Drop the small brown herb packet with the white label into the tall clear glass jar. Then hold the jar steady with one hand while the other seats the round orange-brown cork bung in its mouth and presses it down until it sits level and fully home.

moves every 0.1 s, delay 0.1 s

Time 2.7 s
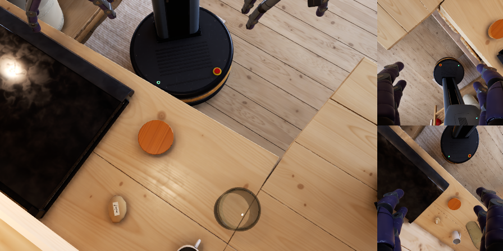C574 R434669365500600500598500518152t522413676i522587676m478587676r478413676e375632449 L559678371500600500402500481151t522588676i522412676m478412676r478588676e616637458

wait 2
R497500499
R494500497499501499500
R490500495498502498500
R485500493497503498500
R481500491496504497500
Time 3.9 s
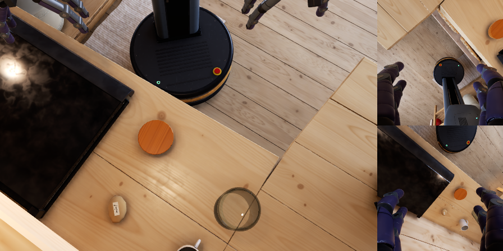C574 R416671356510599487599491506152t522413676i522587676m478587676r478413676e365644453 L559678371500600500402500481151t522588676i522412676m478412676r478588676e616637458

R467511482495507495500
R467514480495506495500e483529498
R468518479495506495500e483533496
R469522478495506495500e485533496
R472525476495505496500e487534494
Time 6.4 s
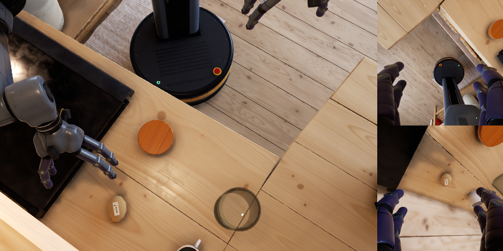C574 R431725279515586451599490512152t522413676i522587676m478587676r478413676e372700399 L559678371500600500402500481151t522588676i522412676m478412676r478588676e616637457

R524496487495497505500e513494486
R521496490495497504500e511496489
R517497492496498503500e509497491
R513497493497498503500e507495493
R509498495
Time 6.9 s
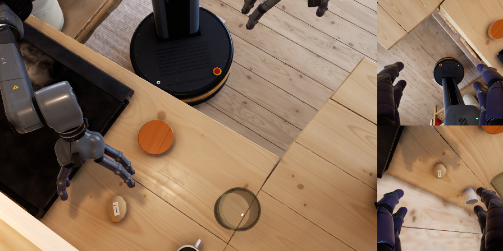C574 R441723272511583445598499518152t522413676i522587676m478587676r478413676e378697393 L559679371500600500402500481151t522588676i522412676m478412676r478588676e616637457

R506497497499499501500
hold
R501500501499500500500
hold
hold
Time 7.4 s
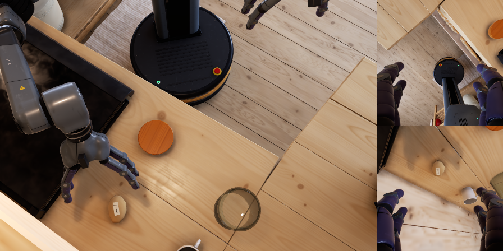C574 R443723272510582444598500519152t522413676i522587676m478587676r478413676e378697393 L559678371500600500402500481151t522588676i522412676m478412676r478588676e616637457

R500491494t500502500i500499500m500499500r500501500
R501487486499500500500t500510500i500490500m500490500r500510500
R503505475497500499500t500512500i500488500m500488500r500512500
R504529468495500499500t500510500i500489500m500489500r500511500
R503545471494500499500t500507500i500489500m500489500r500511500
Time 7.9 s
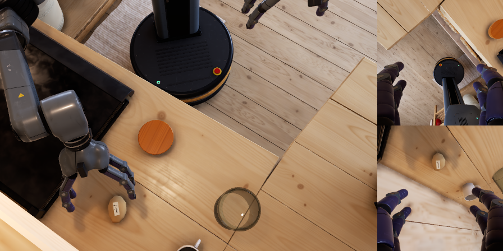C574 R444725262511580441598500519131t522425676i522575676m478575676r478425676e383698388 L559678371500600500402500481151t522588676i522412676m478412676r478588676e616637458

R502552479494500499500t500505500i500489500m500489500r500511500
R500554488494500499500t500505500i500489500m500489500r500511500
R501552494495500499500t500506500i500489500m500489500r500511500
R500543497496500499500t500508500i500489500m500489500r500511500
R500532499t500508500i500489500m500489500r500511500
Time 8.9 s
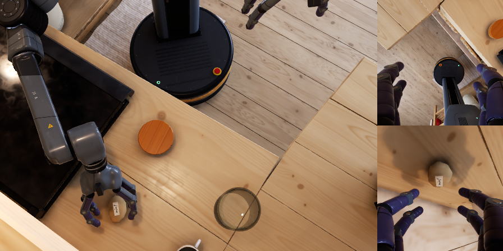C574 R444756255513574434598500519079t522449676i522547676m478547676r478453676e383710390 L559678371500600500402500481151t522588676i522412676m478412676r478588676e616637457

Rt500508499i500484498m500484498r500516498
Rt500501500i500499500m500499500r500501500
R500505500t500504500i500502500m500502500r500498500
R500514499
R500522498
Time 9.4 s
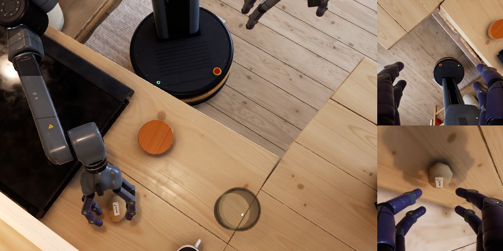C574 R444759255513574434598500519072t522453676i522544676m478544676r478456676e384711390 L559678371500600500402500481151t522588676i522412676m478412676r478588676e616637457

R500524497e503504499
R501522498
R501514499
R500508500
R499507500
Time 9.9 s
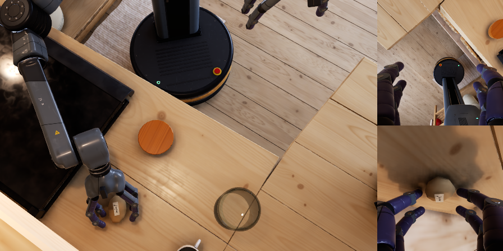C574 R445767253513574434598500519072t522454676i522545676m478545676r478455676e385712390 L559678371500600500402500481151t522588676i522412676m478412676r478588676e616637457

hold
Rt500501500i500502501
Ri500500501m500499500r500501500
R499505502t500505500i500495501m500495500r500505500
R499503505i500495500
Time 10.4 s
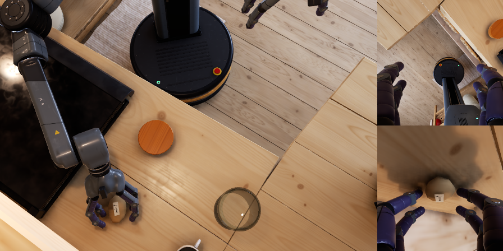C574 R445767254513574434598499519070t522455676i522544676m478544676r478456676e385712390 L559678371500600500402500481151t522588676i522412676m478412676r478588676e616637458

R499502505t500505500i500495500m500495500r500505500
Rt500505500i500495500m500495500r500505500
Rt500505500i500495500m500495500r500505500
Rt500506500i500495500m500495500r500505500
Rt500506500i500495500m500495500r500505500
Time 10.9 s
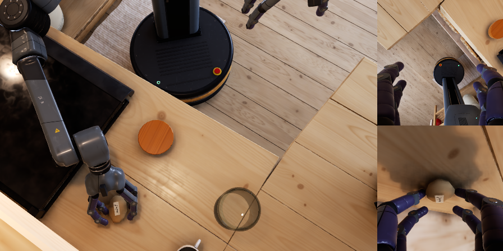C574 R445767255513574434598499519058t522463676i522540676m478536676r478464676e384712390 L559678371500600500402500481151t522588676i522412676m478412676r478588676e616637457

Rt500506500i500495500m500495500r500505500
Rt500500499i500499500m500495500r500505500
Rm500495500r500505500
Rm500495500r500505500
Ri500499500m500495500r500505500
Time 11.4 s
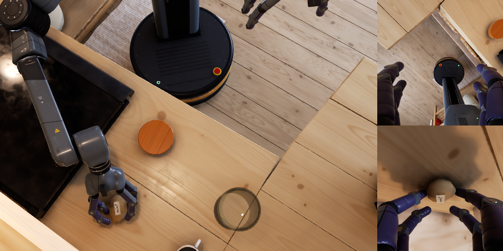C574 R445767255513574434598499519057t522464676i522540676m478529676r478471676e384712390 L559678371500600500402500481151t522588676i522412676m478412676r478588676e616637457

Rm500495500r500505500
Rt500500501m500495500r500505500
Rm500495500r500505500
Rm500495500r500505500
Rm500495500r500505500
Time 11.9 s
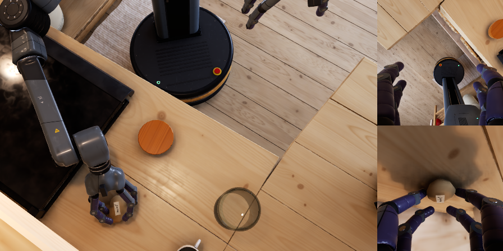C574 R445767255513574434598499519058t522464676i522540676m478521676r478479676e384712390 L559678371500600500402500481151t522588676i522412676m478412676r478588676e616637457

Rm500495500r500505500
Rm500495500r500505500
Rm500495500r500505500
Rm500495500r500505500
Rm500495500r500505500
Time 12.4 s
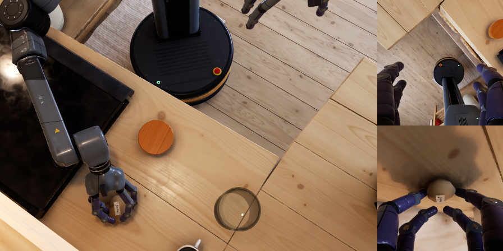C574 R445767255513574434598499519058t522464676i522540676m478514676r478486676e384712390 L559678371500600500402500481151t522588676i522412676m478412676r478588676e616637457

Rm500494500r500506500
Rm500494500r500506500
Rt500502499m500499499r500501499
Rt500505499i500495499m500497498r500503498
R499495500
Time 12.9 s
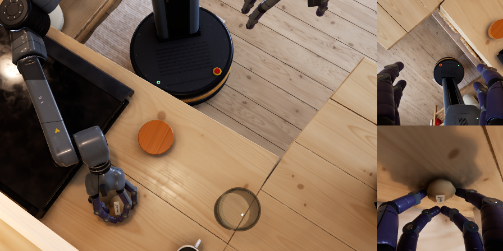C574 R445767255513574434598499519056t522465676i522540676m478509676r478491676e384712390 L559678371500600500402500481151t522588676i522412676m478412676r478588676e616637457

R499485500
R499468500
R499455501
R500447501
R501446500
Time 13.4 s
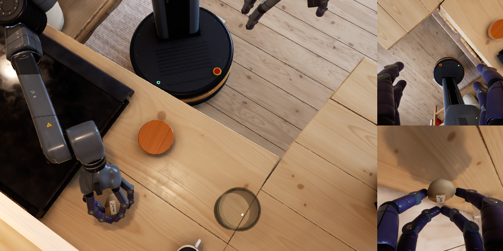C574 R444749255513574434598500519055t522466676i522540676m478508675r478492675e383707390 L559678371500600500402500481151t522588676i522412676m478412676r478588676e616637457

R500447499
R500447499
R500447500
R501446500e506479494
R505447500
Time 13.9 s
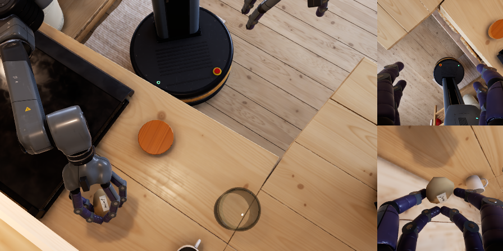C574 R444720255513574434598500519049t522468676i522536675m478508675r478492675e385698387 L559678371500600500402500481151t522588676i522412676m478412676r478588676e616637457

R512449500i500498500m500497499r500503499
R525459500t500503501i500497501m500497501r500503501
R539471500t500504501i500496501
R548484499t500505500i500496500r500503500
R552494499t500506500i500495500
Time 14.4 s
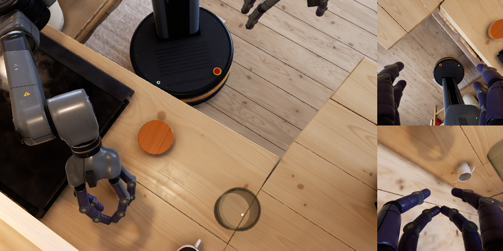C574 R460700254513575435598500519041t522472676i522532676m478508677r478492677e397689380 L559678371500600500402500481151t522588676i522412676m478412676r478588676e616637457

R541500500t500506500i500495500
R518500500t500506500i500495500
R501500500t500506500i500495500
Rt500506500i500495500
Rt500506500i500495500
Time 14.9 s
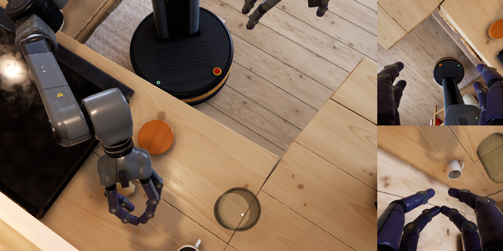C574 R471700254512574434598500519024t522482676i522525676m478508677r478492677e403688377 L559678371500600500402500481151t522588676i522412676m478412676r478588676e616637457

Rt500506500i500495500
Rt500506500i500495500
Rt500499500i500493500m500507499r500494499
R494505504501498501500t500489500i500503500m500515499r500485499
R489513509502496502500t500480500i500513500m500522499r500478499
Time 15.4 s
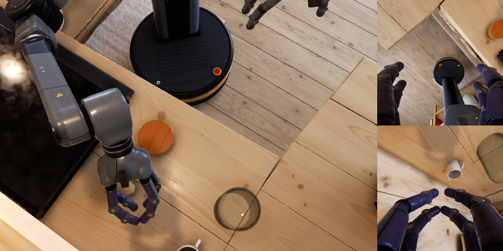C574 R470701255513575435598501520015t522484676i522518676m478514676r478487676e402689377 L559678371500600500402500481151t522588676i522412676m478412676r478588676e616637457

R484519512504492504500t500476500i500522500m500526500r500474500
R483521513507487506500t500478500i500522500m500524500r500476500
R483522513508484507500
R484521512508484508500
R485519511508485508500
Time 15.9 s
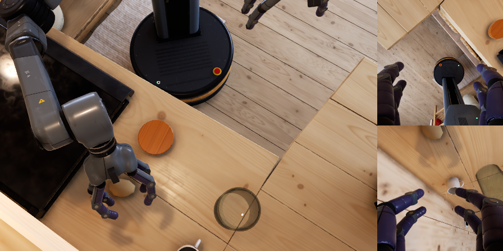C574 R461712262518583448590508543069t522456676i522544676m478544676r478456676e395693381 L559678371500600500402500481151t522588676i522412676m478412676r478588676e616637457

R487518510508485507500m500501500r500499500
R488519509508484507500
R488519508508485508500
R490519508508485508500
R491519508508485508500
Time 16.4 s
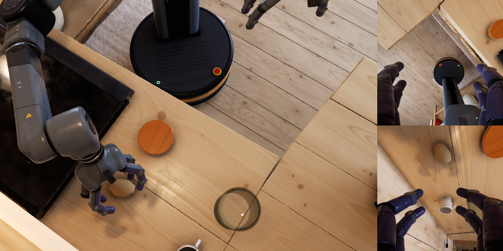C574 R455723268518592466572511568070t522455676i522544676m478545676r478456676e396694380 L559678371500600500402500481151t522588676i522412676m478412676r478588676e616637457

R491520507507485508500
R491520506507485508500
R492522506508485508500
R493523505508485508500
R494525505508485508500
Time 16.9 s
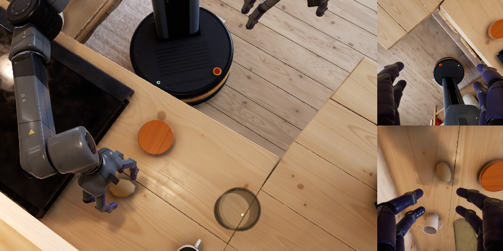C574 R450735272511598485548508588070t522455676i522544676m478545676r478456676e402694377 L559678371500600500402500481151t522588676i522412676m478412676r478588676e616637457

R494527505507484508500
R495530504507485508500
R496533503507486507500
R497532502505490505500
R498528501502495503500
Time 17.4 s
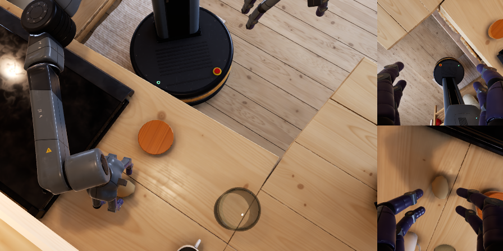C574 R447752274501600499522500598070t522455676i522544676m478545676r478456676e411697374 L559678371500600500402500481151t522588676i522412676m478412676r478588676e616637457

R499517501
R499505501500500500500
hold
hold
R501510499t500503500i500497500m500497500r500502500
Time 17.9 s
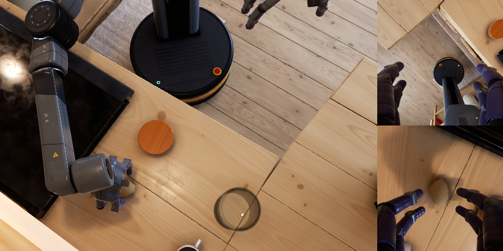C574 R447757275500600500521500598070t522455676i522544676m478545676r478456676e411699374 L559678371500600500402500481151t522588676i522412676m478412676r478588676e616637457

R500521498i500496500m500496500r500504500
R500527498t500503499
R500527498r500502500
R501522500
R500514501
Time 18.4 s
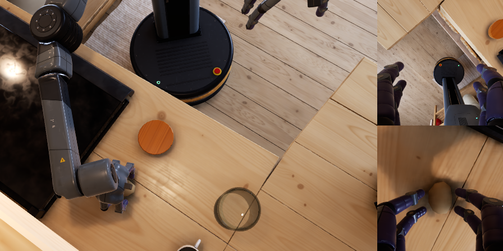C574 R447769274500600500521500598063t522459675i522541676m478541676r478459676e412704374 L559678371500600500402500481151t522588676i522412676m478412676r478588676e616637457

R500506501
hold
Ri500501500
Rm500501500
Rt500504500i500496500m500496500r500504500
R500501500i500495500m500495500r500505500
R500500500t500504500
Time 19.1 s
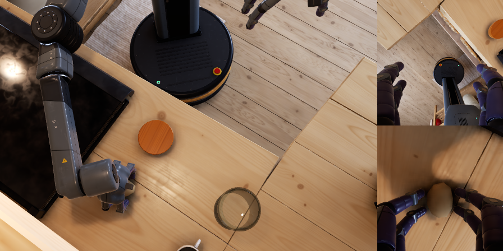C574 R447770274500600500521500598060t522461675i522539676m478540676r478460676e412704374 L559678371500600500402500481151t522588676i522412676m478412676r478588676e616637457

Rt500504500i500495500m500495500r500505500
Rt500504500i500495500m500495500r500505500
Rt500504500i500495500m500495500r500505500
Rt500504500i500495500m500495500r500505500
Rt500499500i500499500m500495500r500505500
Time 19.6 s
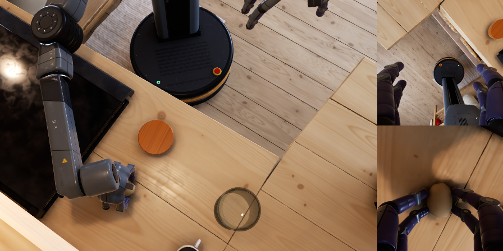C574 R447770274500600500521500598047t522467676i522533676m478533676r478467676e412704374 L559678371500600500402500481151t522588676i522412676m478412676r478588676e616637457

Rm500495500r500505500
Rt500502500i500497500m500498500r500502500
Ri500496499m500497499r500503499
hold
hold
hold
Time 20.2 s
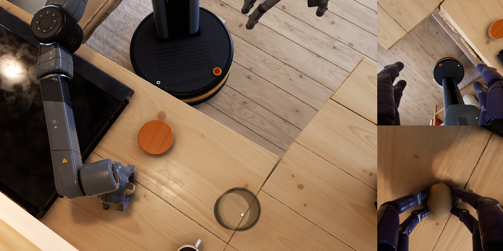C574 R447770274500600500521500598046t522467676i522532676m478530676r478469676e412704374 L559678371500600500402500481151t522588676i522412676m478412676r478588676e616637457

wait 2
R500492500
R500482500
R501468500
R502457500499502499500
R506450499497506497500
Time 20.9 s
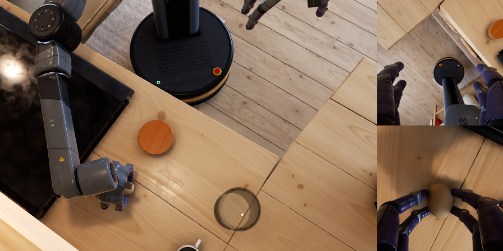C574 R447761274500600500521500598046t522467676i522532676m478530676r478469676e411699374 L559678371500600500402500481151t522588676i522412676m478412676r478588676e616637457

R511450499496509495500
R518453498495511493500
R525457496495513492500
R531462495494514492500
R535468495494514492500
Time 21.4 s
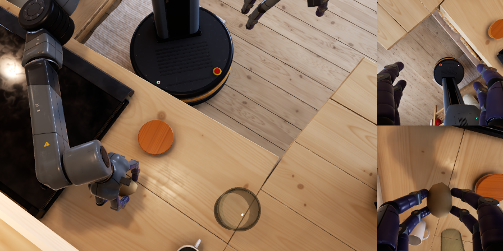C574 R457735272511599489541505591046t522467676i522532676m478530676r478469676e410692374 L559678371500600500402500481151t522588676i522412676m478412676r478588676e616637457

R538474494494514491500
R539479493493514491500
R540484493493514491500
R541486494493514491500
R542487494494514492500
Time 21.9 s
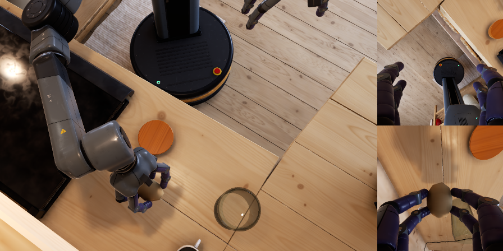C574 R479722267521594473565507576046t522467676i522532676m478530676r478469676e414691373 L559678371500600500402500481151t522588676i522412676m478412676r478588676e616637457

R543486493494514492500
R546485493493514491500
R546485492493514491500
R547484492493513492500
R548485492494512493500
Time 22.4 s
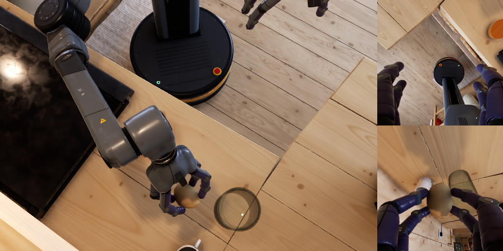C574 R503714262525586456584503555046t522467676i522532676m478530676r478469676e426688371 L559678371500600500402500481151t522588676i522412676m478412676r478588676e616637457

R549488492495509494500
R549493491496506496500
R546503492498503498500
R540514493
R525519495499500500500
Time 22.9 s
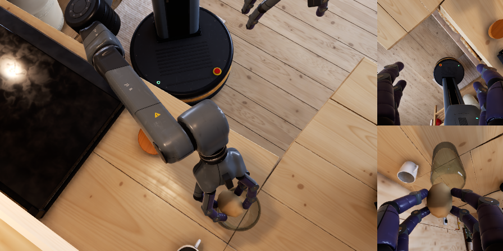C574 R529712257526581448590500544046t522467676i522532676m478530676r478469676e449684371 L559678371500600500402500481151t522588676i522412676m478412676r478588676e616637457

R510518497
R499511499
R498504500
hold
hold
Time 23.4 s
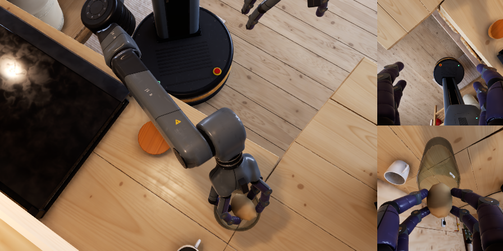C574 R534718256526581447590500544046t522467676i522532676m478530676r478469676e451686371 L559678371500600500402500481151t522588676i522412676m478412676r478588676e616637457

hold
hold
R497500499t500501500i500499500m500499500r500501500 L498505490500499501500e500504490
R497501498t500499500i500499500m500499500r500501500 L497511478500496502500e500509480
Rt500498500i500502500m500502500r500498500 L498516469501491505500
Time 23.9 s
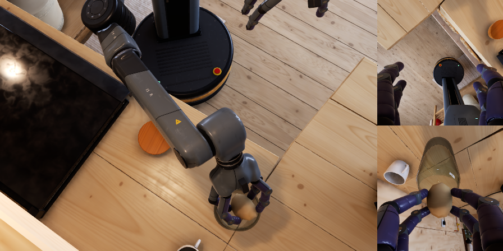C574 R534718256526581447590500544046t522467676i522532676m478530676r478469676e451686371 L559680368499600500402499480151t522588676i522412676m478412676r478588676e616639453

Rt500497500i500503500m500503500r500497500 L498519465502486509500
R500500500t500496500i500504500m500504500r500496500 L499518466502484510500
Rt500493500i500508500m500509500r500491500 L499516469501484510500
Rt500486500i500515500m500517500r500484500 L498515472501484510500
Rt500480500i500522500m500523500r500478500 L498515473501484510500e504516485
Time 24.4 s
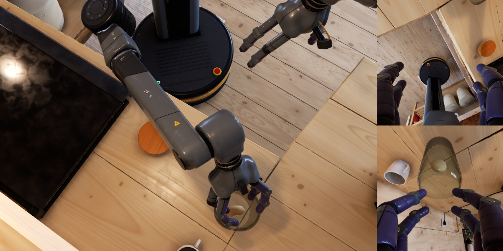C574 R533718256526581447590500544060t522459676i522538676m478538676r478462676e451686371 L557689350483599502412486455151t522588676i522412676m478412676r478588676e614644442

R498494501t500476500i500525500m500526500r500475500 L499514473501484510500e505517487
R496489504t500477500i500525500m500525500r500475500 L499514474501484510500
R489487513500501500500m500517499r500483499 L499513476501484510500
R481490521i500509499 L498512478501484510500
R474496525500502500500 L498512478501484510500
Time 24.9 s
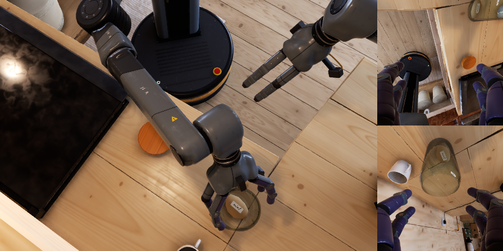C574 R530714259525581447590500543126t522427676i522572677m478572676r478428676e441686370 L556697336465594498434473430151t522588676i522412676m478412676r478588676e616652436

R473501527501502500500m500501500r500499500 L498512477501484510500
R474505527501502500500 L499513478501484510500
R475507527501502500500 L500513478501484510500
R475508528501502500500 L499512479502484510500
R475508528502502500500 L498512479502484510500e503508498
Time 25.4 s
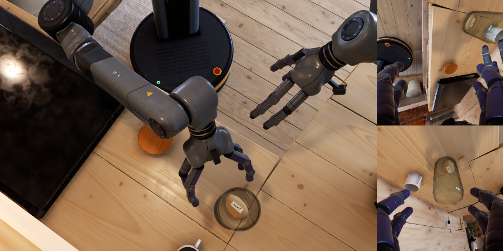C574 R516715274523580445592500539128t522427676i522574676m478574676r478426676e417691372 L554704323450586488464467413151t522588676i522412676m478412676r478588676e618659432

R474509527502502501500 L498512479501483510500
R474509527501502501500 L498512479501483509500
R475509527501503500500 L498512479501484510500
R475509527501503500500 L499512479501484510500
R474509527502502500500 L499512479501484510500
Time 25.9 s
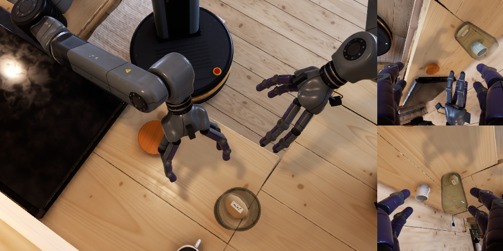C574 R503720289520581444594500534128t522427676i522574676m478574676r478426676e399694379 L552710311441576474499467406151t522588676i522412676m478412676r478588676e619664431

R474508527502502500500 L498513479501484510500
R475508527501503501500 L497513479501484510500
R475510527501503501500 L498513479502484510500
R475511527501503500500 L498515478502484510500
R476512526501502500500 L498516478501484509500
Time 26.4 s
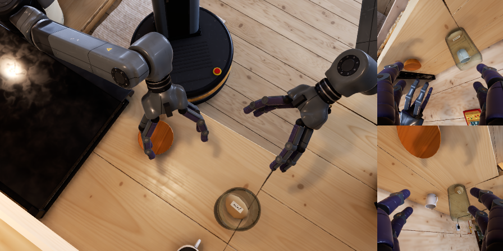C574 R489725304517581444596500530128t522427676i522574676m478574676r478426676e384696388 L551717298437566458533474409151t522588676i522412676m478412676r478588676e620670428

R477516525501502500500 L497518479501483509500e499506496
R478519523501502500500 L497520479501483510500
R480523521501502501500 L498522480501484510500
R482527519501502501500 L498525481501484510500
R485530516501502500500 L497529481501484510500
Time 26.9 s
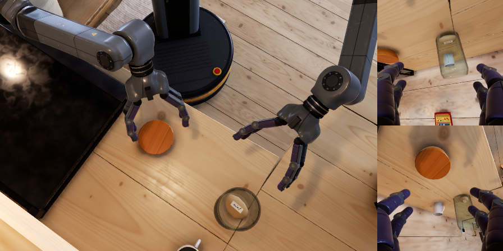C574 R477735317515581444597500526128t522427676i522574676m478574676r478426676e371699400 L550727286442557442563486424151t522588676i522412676m478412676r478588676e619676425

R488532512501502500500 L497532483501484509500
R492533508 L497538485501485508500
R495531505 L498542488501488507500
R498524503 L499539493501493504500
R499516502e500499501 L500528497
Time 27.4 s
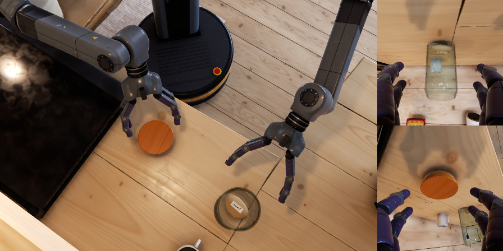C574 R472753322513582444597500524128t522427676i522574676m478574676r478426676e367702405 L549747277450551430582500442151t522588676i522412676m478412676r478588676e617688421

R500507501e500498500 L500515500
hold
R500500501
hold
R500501499t501504500i500496500m500496500r500504500 L499501499t500496500i500504500m500504500r500496500
